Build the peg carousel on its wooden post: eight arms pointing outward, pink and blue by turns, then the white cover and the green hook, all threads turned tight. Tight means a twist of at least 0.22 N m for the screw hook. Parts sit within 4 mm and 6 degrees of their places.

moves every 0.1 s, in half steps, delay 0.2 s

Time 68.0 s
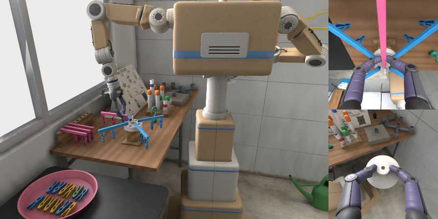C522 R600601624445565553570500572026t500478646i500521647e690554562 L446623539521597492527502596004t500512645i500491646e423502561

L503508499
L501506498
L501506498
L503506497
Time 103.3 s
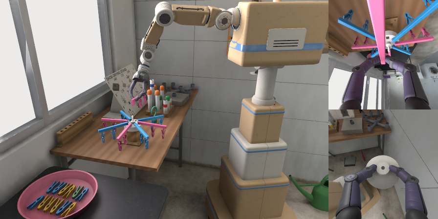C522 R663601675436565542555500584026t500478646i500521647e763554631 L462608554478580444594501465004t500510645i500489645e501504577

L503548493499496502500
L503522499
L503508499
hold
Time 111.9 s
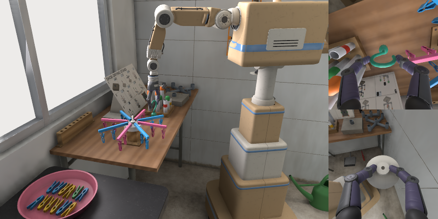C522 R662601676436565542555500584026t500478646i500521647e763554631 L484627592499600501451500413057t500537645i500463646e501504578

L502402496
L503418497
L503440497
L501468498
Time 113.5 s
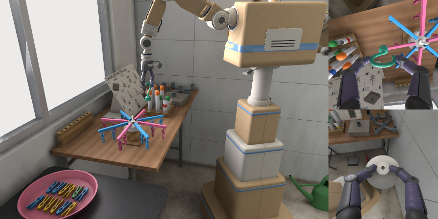C522 R646601674433565536547500588026t500478646i500521647e749554639 L475597572499600500459500409057t500537645i500463646e501477561

B489549569
B488552574
B486555579
B486556579
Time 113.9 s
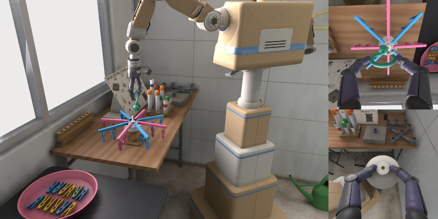C522 R612601666427565523530500595026t500478646i500521647e721554650 L463598535500600500476500403057t500537645i500463646e491477529

B486557581
B486557581
B486558582
B487555578
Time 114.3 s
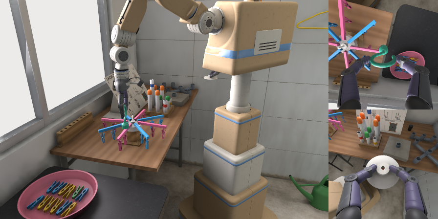C522 R572601647424565505507500600026t500478646i500521647e682554657 L457598485500600501499501400057t500537645i500463646e487477485

B487552574
B488550571
B489546565
B491542560
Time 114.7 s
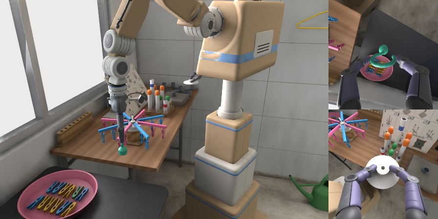C522 R538601619425565488484500599026t500478646i500521647e643554655 L464598435500600500522500403057t500537645i500463646e492477442

B492537552
B494530542
B495525535
B496518525
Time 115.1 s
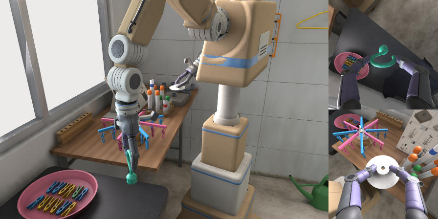C522 R517601593428565475467500594026t500478646i500521647e614554647 L477598399499600500539501408057t500537645i500463646e503477411

B498512517
hold
hold
hold
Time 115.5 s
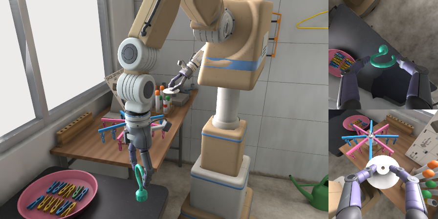C522 R509601580431565469459500591026t500478646i500521647e601554642 L485598383499600500547501412057t500537645i500463646e510477397

hold
hold
hold
hold
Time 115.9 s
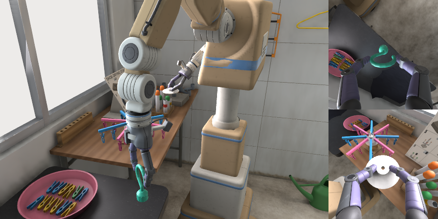C522 R509601581431565469459500591026t500478646i500521647e601554641 L485598384499600500547500412057t500537645i500463646e510477397

hold
hold
R489496489500498500500
R472494473500494500500
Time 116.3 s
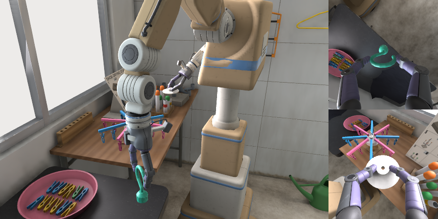C522 R509601580431565469459500591026t500478646i500521647e600554641 L485598383500600500547500412057t500537645i500463646e510478397

R449494452499490502500
R432494440499490502500
R421494431499488502500t500508497i500489497
R420492429499488502500t500509497i500487496
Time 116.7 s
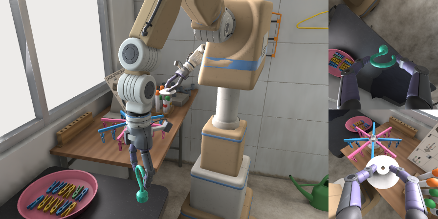C522 R503600575432564466455500590026t500478646i500521647e593558639 L485598383500600500547500412057t500537645i500463646e510478397

R419492426501488503500t500511496i500485495
R419492426500488504500t500512496i500482494e405500442
R418492428498488504500t500513495i500480492
R420492429499488502500t500514495i500477491
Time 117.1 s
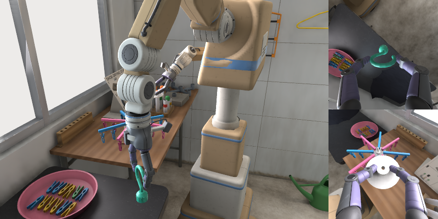C522 R485600559434563460448500585026t500478646i500521647e572563627 L485598383500600500547500412057t500537645i500463646e510477397

R429492437499488502500
R437494443501490503500
R456508461501494503500
R471526477499496502500
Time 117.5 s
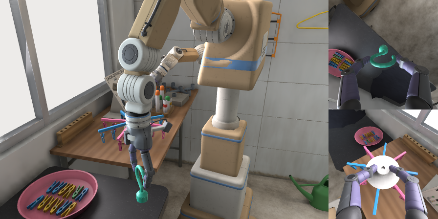C522 R468599543437562453440499580025t500479645i500521647e554560614 L485598383500600500547500412057t500537645i500463646e510477397

R487552490
R495572496499500502500e501514472
R501566498
R503546503
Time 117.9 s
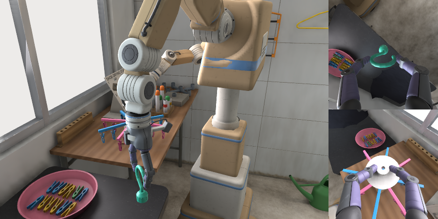C522 R460605537439562451437499578025t500479645i500521647e549560605 L485598383500600500547500412057t500537645i500463646e510477397

R506524502
R504508502t500509497i500484495
Rt500505498i500490497
hold
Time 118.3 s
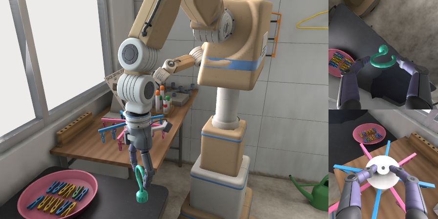C522 R460616537438562451437499578025t500479645i500521647e550562602 L485598383500600500547500412057t500537645i500463646e510477397

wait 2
R504498502
R504502502499498502500
R504506502
R504506502
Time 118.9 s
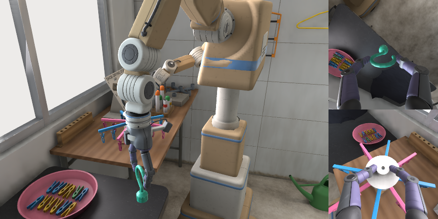C522 R460616537438561451437499578026t500478645i500521647e550562602 L485598383500600500547500412057t500537645i500463646e510477397

R506506502
R504506502
R504508502499500502500
R504508502
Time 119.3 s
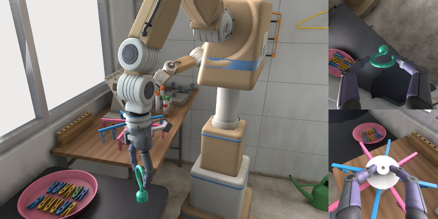C522 R460618537438561451437498577026t500478645i500521647e550563601 L485598383500600500547500412057t500537645i500463646e510477397

R504510502
R502508501
R503508499
R504508500
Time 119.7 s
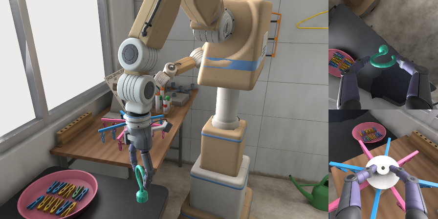C522 R460620537438560450437498577026t500478645i500521647e551563600 L485598383500600500547500412057t500537645i500463646e510477397

R504508502
R504508502
R502508501
R502508501
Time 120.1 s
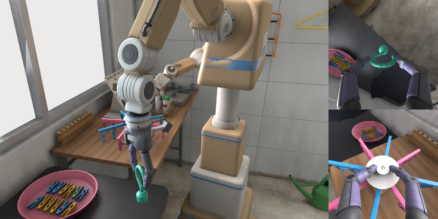C522 R460623537438560450437498577026t500478645i500521647e551564599 L485598383500600500547500412057t500537645i500463646e510477397

R504508502
R504508500
R504506500
hold
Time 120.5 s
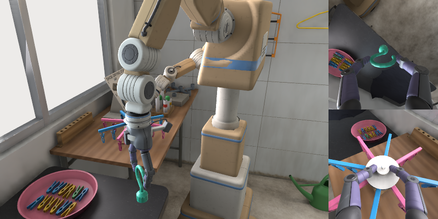C522 R460625537438560450437498577026t500478645i500521647e551564598 L485598383500600500547500412057t500537645i500463646e510477397

Ri500488496
Rt500508498i500486495
Rt500509498i500483494
R504496502t500510497i500483493
Rt500511497i500482493
hold
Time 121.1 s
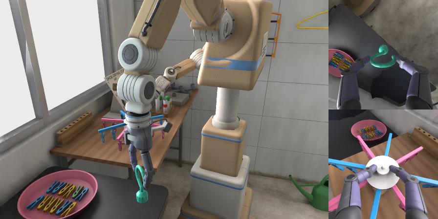C522 R460626537438560450437498577026t500478645i500520647e551564597 L485598383500600500547500412057t500537645i500463646e510477397

Ri500483494
R502498501t500507498i500489497
Rt500501500i500498500
Rt500498500i500502500
Rt500496500i500503500
Rt500492500i500508499
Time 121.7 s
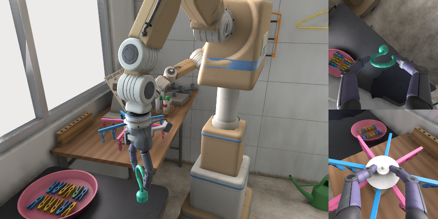C522 R460626537438560450437498577026t500478646i500521647e550564597 L485598383500600500547500412057t500537645i500463646e510477397

Rt500490500i500509499
Rt500490500i500507500
Rt500493500
Rt500496500
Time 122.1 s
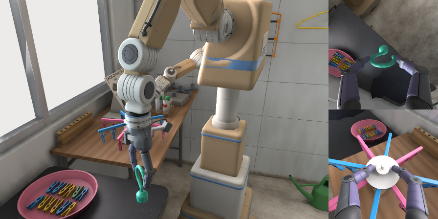C522 R460626537438560450437498577043t500469646i500529646e550564597 L485598383500600500547500412057t500537645i500463646e510477397

Rt500500501
R504490502t500504500
R504474502
R510454507t500503500
R523432517
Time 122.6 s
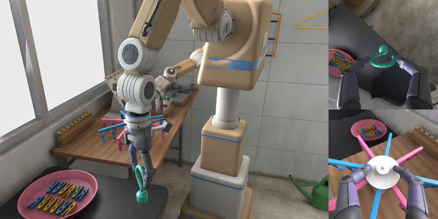C522 R460626537438560450437498577049t500465646i500531647e551564597 L485598383500600500547500412057t500537645i500463646e510477397

R538418529498500499500
R555420545499502497500e532492572
R567434557501506498500e546492576
R578458566501510498500e563498572
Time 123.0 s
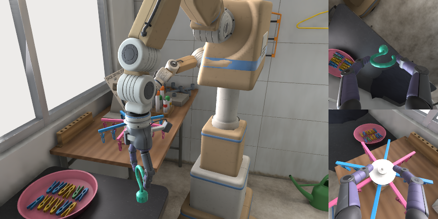C522 R464613540438560450437498578046t500468646i500531647e554564607 L485598383500600500547500412057t500537645i500463646e510477397

R585478571499514497500e574502566
R587488572499514497500e580498562
R586492574500514496500
R582492572502514496500
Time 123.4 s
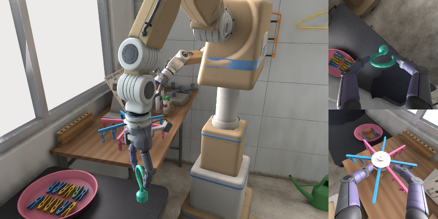C522 R479603553435562455443499582046t500468646i500531647e567564623 L485598383500600500547500412057t500537645i500463646e510477397

R573492564501512498500
R559494549501510498500
R540496533499508497500
R520498515
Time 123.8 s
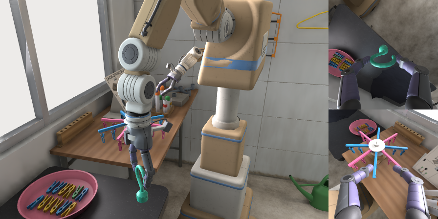C522 R496602568432563463451499587046t500468646i500531647e585561634 L485598383500600500547500412057t500537645i500463646e510477397

R507498505
hold
hold
B501498498
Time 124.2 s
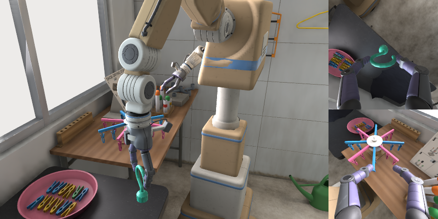C522 R501602572432564465454500589046t500468646i500531647e591559637 L485598383500600500547500412057t500537645i500463646e510478397

B504492489
B508482475
B513470461
B517460449
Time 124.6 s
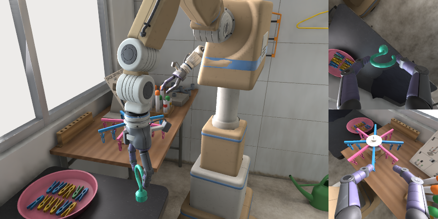C522 R501601574431564466455500590046t500468646i500531647e592559638 L483598385500600500546501411057t500537645i500463646e509477399

B520452437
B522446430
B523442425
B523442425
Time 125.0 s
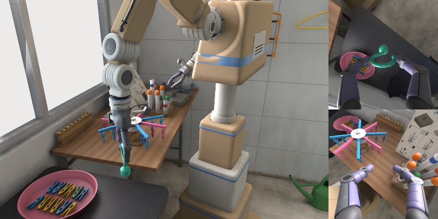C522 R512602601427564476469500595046t500468646i500531647e611559651 L467598417499600500533500405057t500537645i500463646e494477427

B522444427
B521448432
B518455441
B515464453
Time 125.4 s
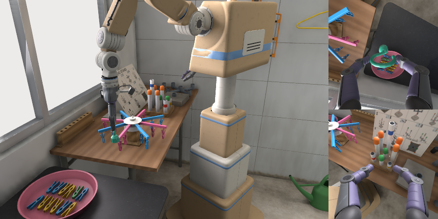C522 R534602639424564492490500599046t500468646i500531647e642559665 L451598468500600500511500401057t500537645i500463646e479477472

B511474466
B506486480
hold
hold
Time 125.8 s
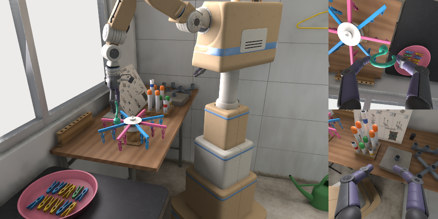C522 R554602660423564503504501600046t500468646i500531647e664559671 L447597504500600500497500400057t500537645i500463646e475477503

hold
hold
Lt500462487i500553474
hold
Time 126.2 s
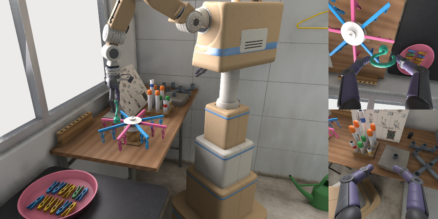C522 R555601661423564504506500600046t500468646i500531647e665559671 L446598506500600500495500400057t500537645i500463646e474477505

hold
hold
hold
hold
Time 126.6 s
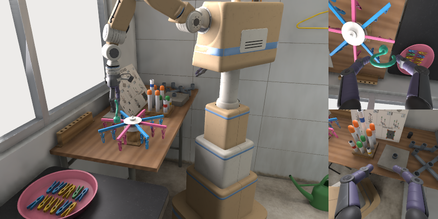C522 R555602661423564504506500600046t500468646i500531647e665559671 L446598506500600500495500400057t500537645i500463646e474477505

L513494521500486500500
L523492547500472500500
L539492577500454500500
L547492598500438500500
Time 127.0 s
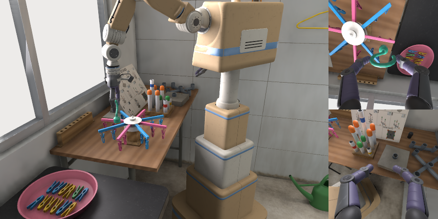C522 R555602661423564504506500600046t500468646i500531647e665559671 L446598508500600500499500400057t500537645i500463646e475477505

L548494606500434500500
L544498595500440500500
L530512561501460498500
L519524532503478499500
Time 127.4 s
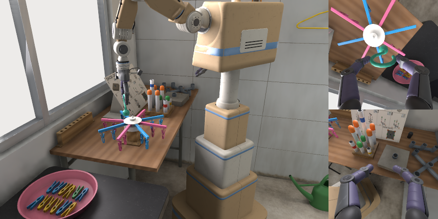C522 R555602661423564504506500600046t500468646i500531647e665559671 L455597527499600500538500408057t500537645i500463646e474478506

L510520513
L505506504500498500500
hold
hold
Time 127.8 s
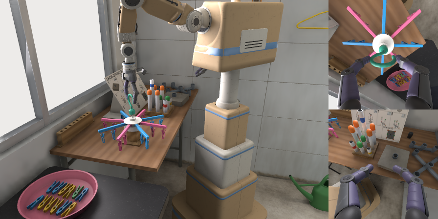C522 R555602661423564504506500600046t500468646i500531647e665559671 L459601536500600500556500417057t500537645i500463646e470484507

hold
hold
L503498499
L503502499
L504504500
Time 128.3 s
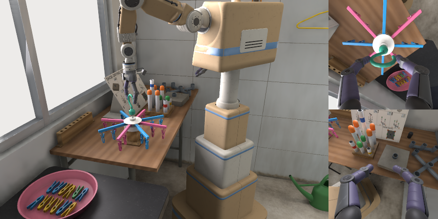C522 R555602661423564504506500600046t500468646i500531647e665559671 L459601536500600500556500417057t500537645i500463646e470484507

L504504500
L504506500
L504506500
L503506499
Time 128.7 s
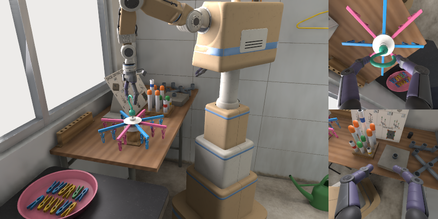C522 R555602661423564504506500600046t500468646i500531647e665559671 L459602536500600500556500417057t500537645i500463646e469486507

L503504499
L503504499
L503504499
L503496499
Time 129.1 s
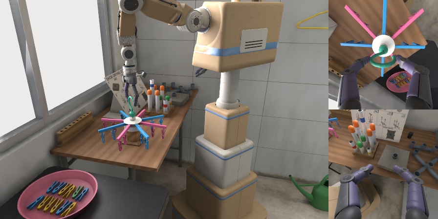C522 R555602661423564504506500600046t500468646i500531647e665559671 L459604536500600500556500417057t500537645i500463646e468488507

hold
hold
hold
hold
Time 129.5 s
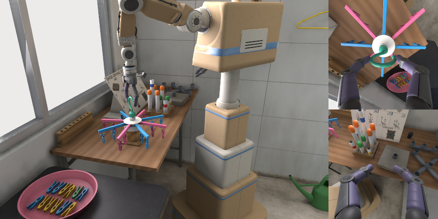C522 R555602661423564504506500600046t500468646i500531647e665559671 L459604536500600500556500417057t500537645i500463646e468488507

hold
L504498500500522500500
L504500500500550500500
L503500499500582500500
L503500499500606500500
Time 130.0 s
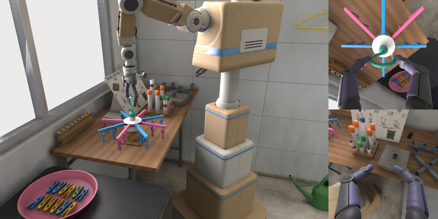C522 R555602661423564504506500600046t500468646i500531647e665559671 L459604536500600500547500411057t500537645i500463646e468488507

L503500499498618499500
L503500499498620499500
L503500499500620500500
L503500499500622500500
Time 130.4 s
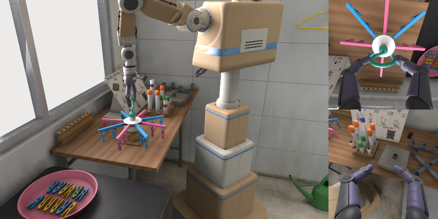C522 R555602661423564504506500600046t500468646i500531647e665559671 L459604537500600500473500404057t500537645i500463646e468487508

L503500497500618500500e496494515
L501500498499620502500
L503498499499620502500
L502498501500622500500
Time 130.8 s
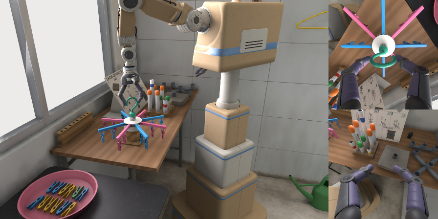C522 R555602661423564504506500600046t500468646i500531647e665560671 L459605536501600500409501458057t500537645i500463646e467486510

L501500498500620500500
L501500498499620502500
L503498499499618502500
L502498501502620501500t500471492i500543484e496494515
